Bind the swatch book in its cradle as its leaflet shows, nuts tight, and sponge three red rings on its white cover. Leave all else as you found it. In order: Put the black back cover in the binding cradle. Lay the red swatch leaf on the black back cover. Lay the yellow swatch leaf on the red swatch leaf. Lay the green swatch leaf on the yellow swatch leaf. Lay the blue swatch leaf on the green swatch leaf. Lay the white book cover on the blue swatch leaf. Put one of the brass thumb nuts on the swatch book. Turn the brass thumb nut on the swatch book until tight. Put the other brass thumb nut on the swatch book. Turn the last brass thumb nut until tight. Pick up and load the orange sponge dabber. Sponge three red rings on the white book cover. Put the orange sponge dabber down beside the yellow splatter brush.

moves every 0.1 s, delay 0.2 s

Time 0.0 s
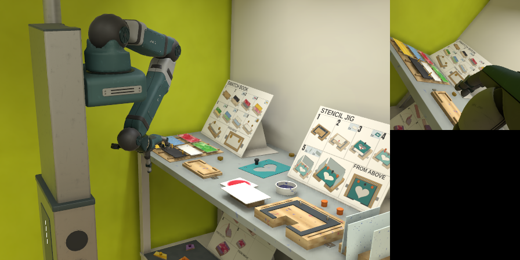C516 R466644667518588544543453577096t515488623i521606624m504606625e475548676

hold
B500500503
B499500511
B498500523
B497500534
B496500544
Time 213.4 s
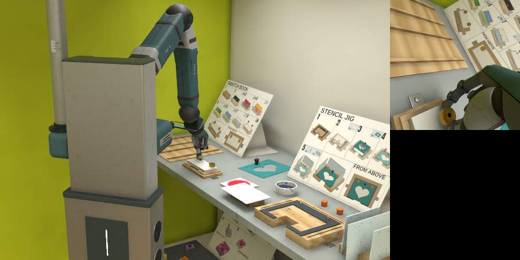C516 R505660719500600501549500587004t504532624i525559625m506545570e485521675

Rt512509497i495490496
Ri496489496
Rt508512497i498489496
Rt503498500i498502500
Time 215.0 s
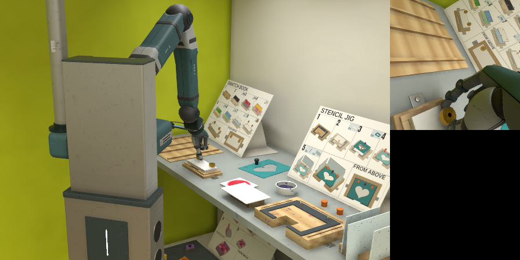C516 R505660719500600500549500587000t502535624i528556625m506545570e485521675

Rt510506498i494493496
Rt511507498
Rt511508497i494492496
Rt512509497i495491496
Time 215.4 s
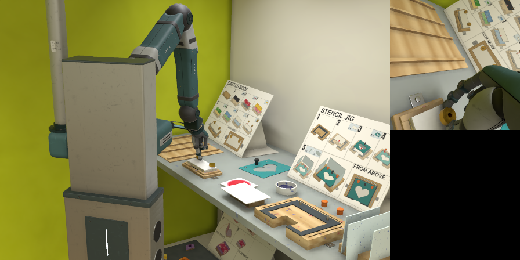C516 R505660719500600500549500587005t505532624i524559625m506545570e485521675

Ri495490497
Rt510511497
Rt504499500i497501500
Rt502496500i499504500
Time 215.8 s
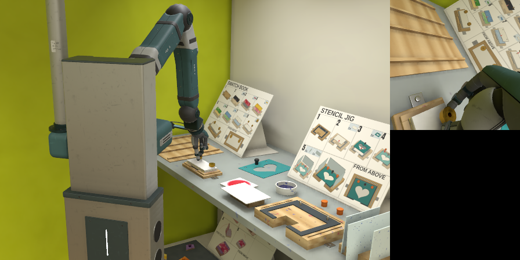C516 R505660719500600500549500587009t513529624i517561625m506545570e485521675

Rt501495500i500505500
Rt497497500i503504500
Rt491500500i508500500
Rt486505500i512496500
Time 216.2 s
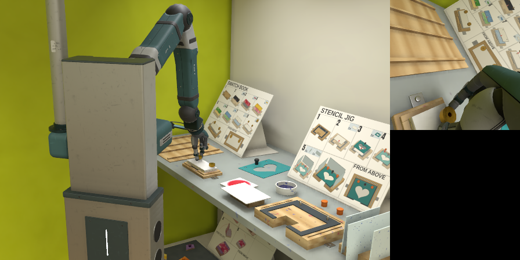C516 R505660719500600500549500587016t514524624i516566625m506545570e485521675

Rt487508499i513493499
Rt493509499i507492499
Rt502510499i500491498
Rt508511499i494488497
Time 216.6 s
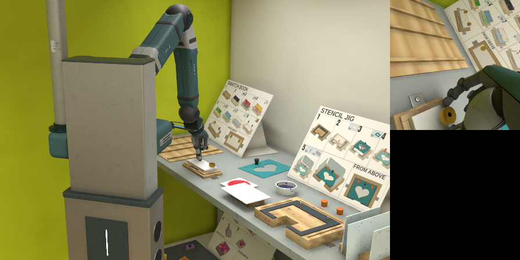C516 R505660719500600500549500587006t499531624i531560625m506545570e485521675

Rt509511499i493489497
Rt509506500i494492498
Rt510506499
Ri495493497
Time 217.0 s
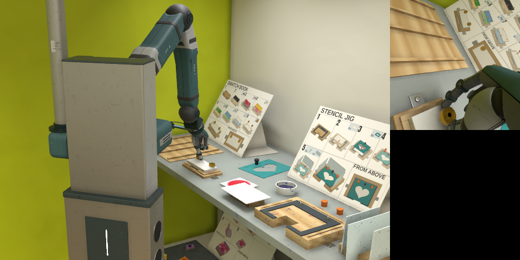C516 R505660719500600500549500587001t502535624i527556625m506545570e485521675

Rt511506498i494492496
Rt512507498i494492496
Rt512508497i494492496
Rt512510497i495491496
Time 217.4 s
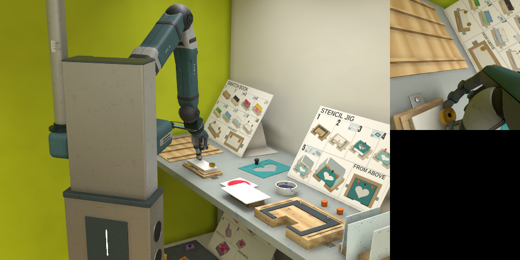C516 R505660719500600501549500587006t506531624i523559625m506545570e485521675

Ri496490496
Rt509512497
Rt503498500i498503500
Rt502496500i500505500
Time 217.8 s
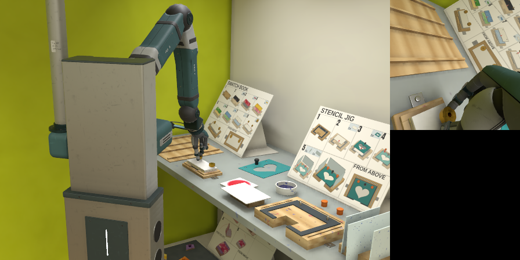C516 R505660719500600500549500587010t513528624i516561625m506545570e485521675

Rt499496500i501505500
Rt494499500i507502500
Rt488503500i512498500
Rt486507500i513493500
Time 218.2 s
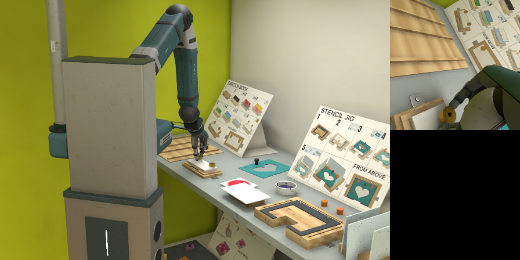C516 R505660719500600500549500587016t513524624i517566625m506545570e485521675

Rt490508500i509492500
Rt498509499i502491499
Rt506511499i496489498
Rt510512498i493488496
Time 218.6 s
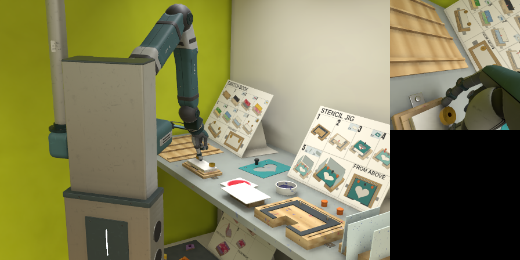C516 R505660719500600500549500587004t499532624i530558625m506545570e485521675

Rt510506500i494491497
Ri494492497
Rt510505499
Rt511506498i494492496
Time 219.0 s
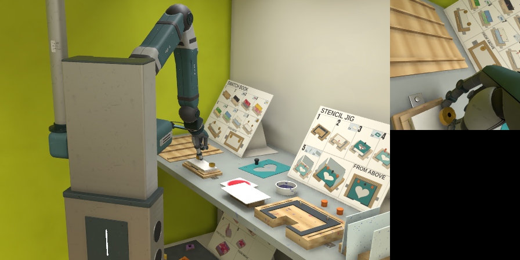C516 R505660719500600501549500587001t502534624i527557625m506545570e485521675

Rt512507498i494492496
Rt513508498i494491496
Rt512509497i495491496
Rt512510497i496490496
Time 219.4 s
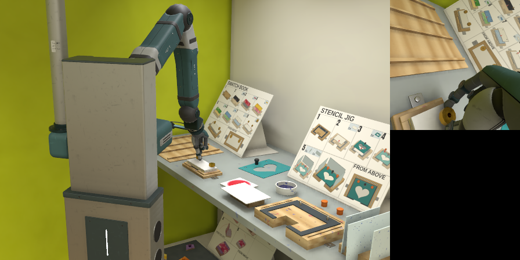C516 R505660719500600501549500587006t506531624i522560625m506545570e486521675

Ri497489496
Rt505498500i497501500
Rt503495500i499504500
Ri501505500
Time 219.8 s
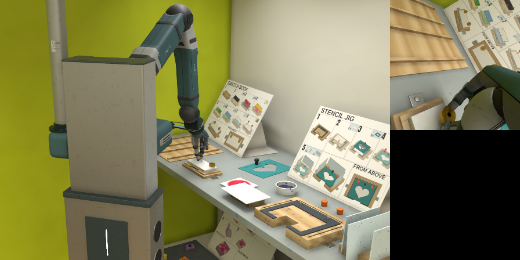C516 R505660719500600500549500587010t512528624i515562625m506545570e486521675

Rt497497500i504503500
Rt490501500i509499500
Rt486505500i513495500
Rt487508500i512493500
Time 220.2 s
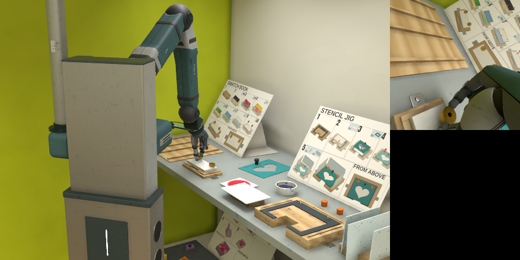C516 R505660719500600500549500587016t510524624i520566625m506545570e485521675

Rt495509499i505492499
Rt504511499i498490498
Rt509512499i493488497
Rt511507500
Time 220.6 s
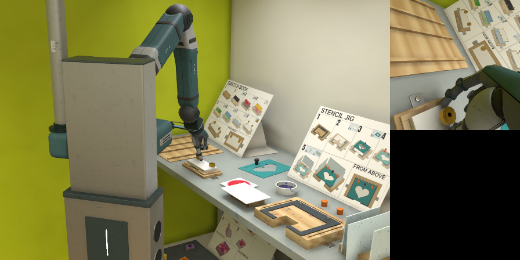C516 R505660719500600500549500587002t500534624i530557625m506545570e485521675

hold
Rt510506499i495492496
R500501500t510507498i494492496
Rt511507498i494492496
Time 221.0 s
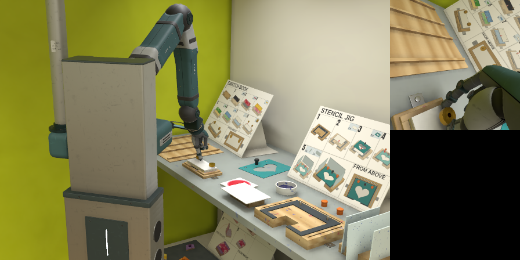C516 R505660719500600501549500587003t504533625i527557626m506545570e485521675

Rt511508497i494491496
Rt511509497i495491496
Rt510510497i495490496
Rt509511496
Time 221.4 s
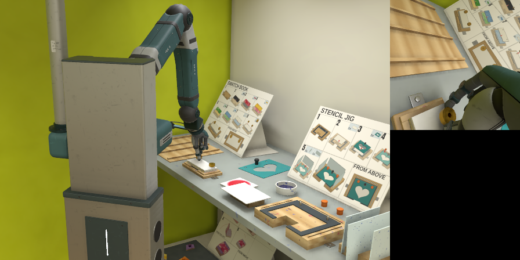C516 R505660719500600500549500587008t509529624i521560625m506545570e486521675

Rt504500500i497501500
Rt502497500i499504500
Rt501496500i499505500
Rt499497500i502504500
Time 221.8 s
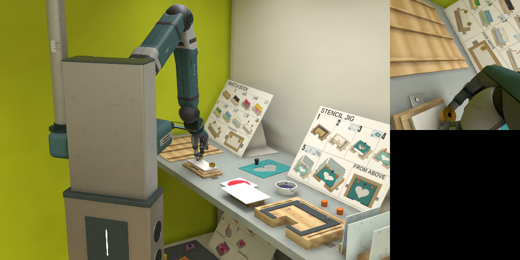C516 R505660719500600500549500587011t514527624i516563625m506545570e486521675

Rt492499500i507501500
Rt487503500i512497500
Rt486507500i513493500
Rt492508499i508492499
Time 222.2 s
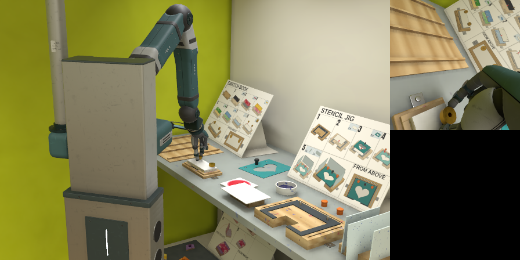C516 R505660719500600500549500587015t507525624i522565625m506545570e486521675

Rt500510499i501491498
Rt508512499i495489497
Rt509512499i493488497
Rt509506500i494492498
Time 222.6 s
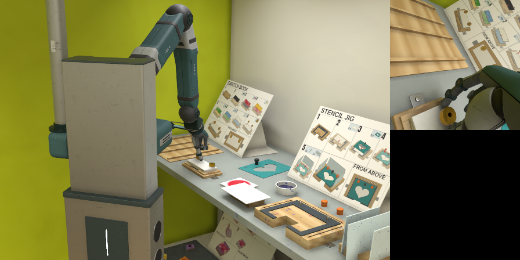C516 R505660719500600500549500587000t502535624i529556624m506545570e486521675

Rt510505499
Ri495493497
Rt511507498i495493496
Rt511508498i494493496
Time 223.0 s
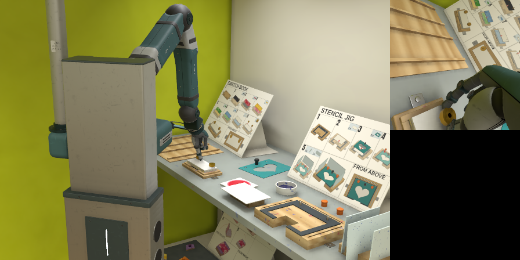C516 R505660719500600501549500587003t504533624i526557625m506545570e485521675

Rt511509497i494492496
Rt511510497
Rt510511497i496490497
Rt509512497
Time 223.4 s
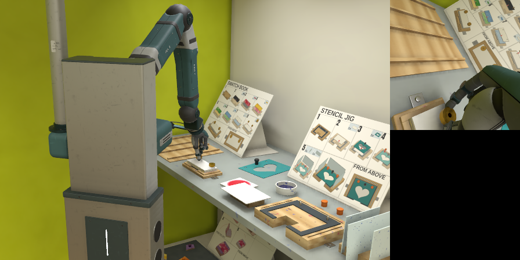C516 R505660719500600500549500587008t509529624i519561625m506545570e485521675

Rt504498500i497502500
Rt502495499i499505499
Rt500496499i501505499
Rt495498500i506503500
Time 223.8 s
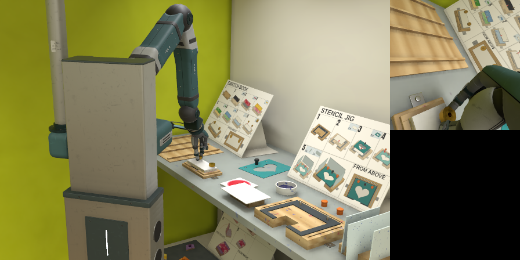C516 R505660719500600500549500587012t514526624i515563625m506545570e486521675

Rt489502500i511499500
Rt486506500i513494500
Rt489508500i510492500
Rt496509500i503492500
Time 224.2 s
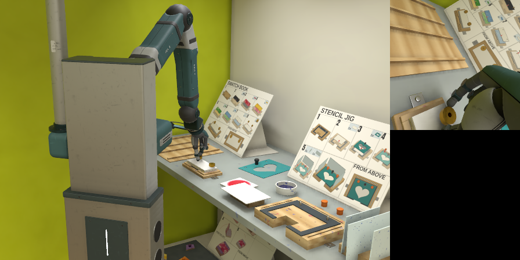C516 R505660719500600500549500587013t505526624i526564625m506545570e486521675

Rt505511499i497490498
Rt509512499i493488497
Rt510507499i494491497
Ri495492497
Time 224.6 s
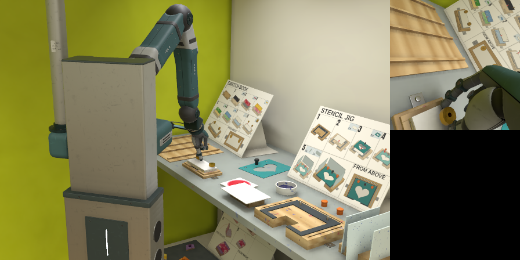C516 R505660719500600500549500587000t502535624i529556625m506545570e486521675

Rt510506499i495492497
Rt511506498i495493496
Rt511507498i494493496
Rt512508497i494492496
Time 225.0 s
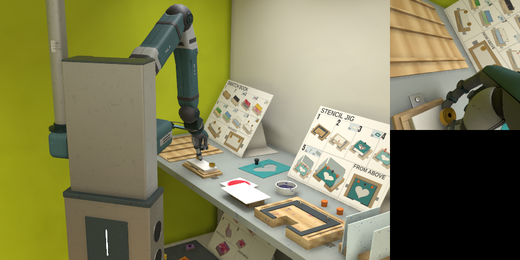C516 R505660719500600501549500587003t504532624i526558625m506545570e485521675

Rt512509497i495491496
Ri495491497
Rt510512497
Rt504500500i496502500
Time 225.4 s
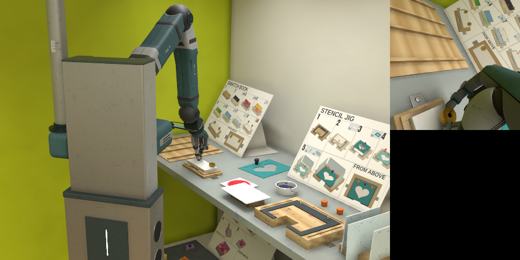C516 R505660719500600500549500587009t511528624i519561625m506545570e486521675

Rt503497500i499504500
Rt501496500i500505500
Rt497497500i503503500
Rt491500500i509500500
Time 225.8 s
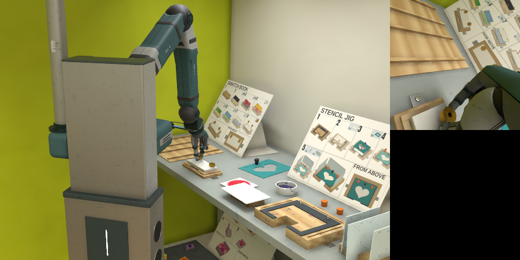C516 R505660719500600500549500587014t515525624i516564625m506545570e486521675

Rt487505500i513496500
Rt487508500i513493500
Rt493508499i506492499
Rt502510499i499490498
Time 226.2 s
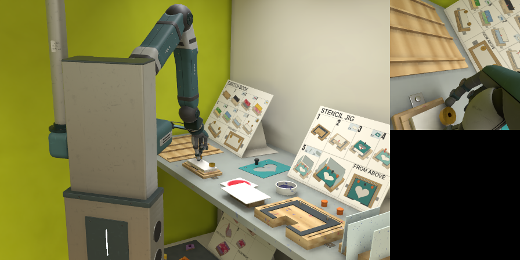C516 R505660719500600500549500587011t502528625i528563625m506545570e486521675

Rt508511499i494488497
Rt509511499i493489497
Rt509507499i494492497
Rt510506499
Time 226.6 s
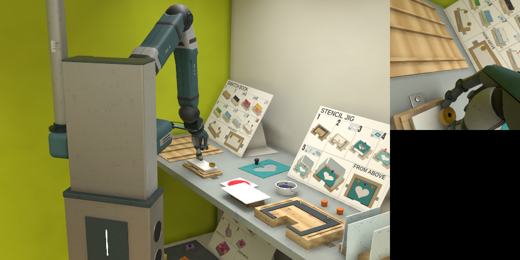C516 R505660719500600500549500587001t502534624i528556625m506545570e486521675

Ri495493496
Rt511507498i494493496
Rt512508497i494493496
Rt512509497i494492496
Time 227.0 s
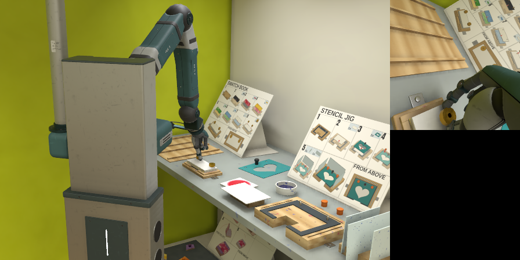C516 R505660719500600500549500587004t504532624i525558625m506545570e485521675

Rt512510497i495491497
Rt511511497
hold
Rt503498500i498502500
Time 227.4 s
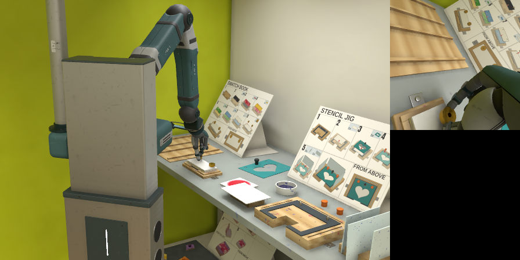C516 R505660719500600500549500587009t511529624i517562625m506545570e486521675

Rt502495500i499505500
Rt500496500i501505500
Rt495498500i507502500
Rt488503500i511497500
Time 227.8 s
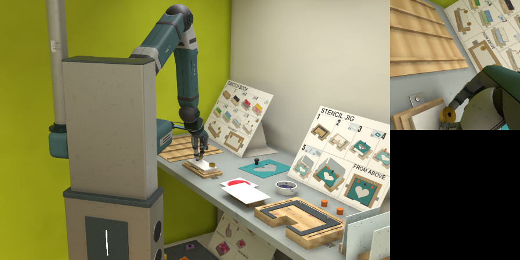C516 R505660719500600500549500587015t514525624i516565625m506545570e486521675

Rt486507500i513493500
Rt490508500i509492500
Rt498509500i502492499
Rt506511499i496490497
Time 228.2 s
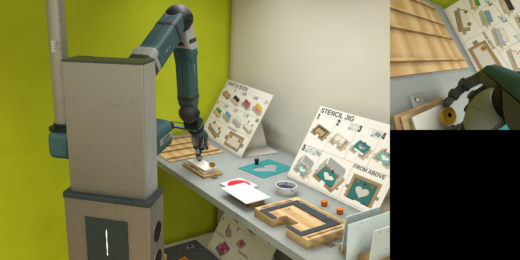C516 R505660719500600500549500587008t500529624i530560625m506545570e486521675

Rt510512498i493488496
Rt510507499i494491497
Rt510506499
Rt511506499i495492497
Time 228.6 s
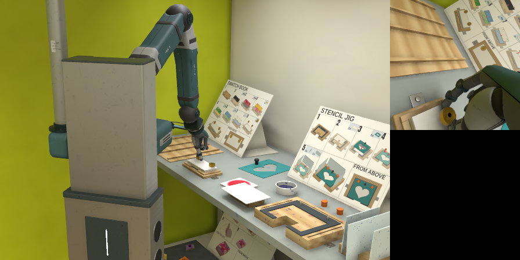C516 R505660719500600501549500587001t502535624i528557625m506545570e486521675

Rt511506498i494492496
Rt512507498i494492496
Rt512508498i494491496
Rt512509497i495491496
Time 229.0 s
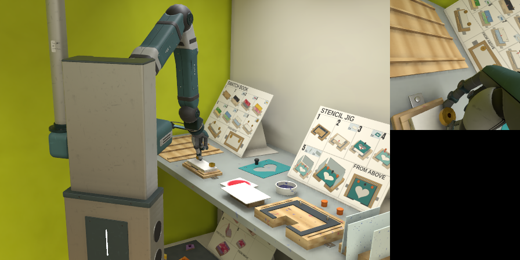C516 R505660719500600501549500587005t505531624i523559625m506545570e486521675

Rt512510497i496490496
hold
Rt505499500i498502500
Rt503496500i499505500
